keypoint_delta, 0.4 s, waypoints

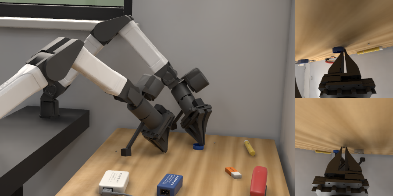R 63 459 1440, 58 67 47, -64 1 77, 10. L 188 456 1507, 48 67 -56, 78 -5 62, 3. Camera 1272, 1 20 98, 100 -3 0

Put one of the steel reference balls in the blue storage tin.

R501500500493500509506499493 L495500495500500499507500504
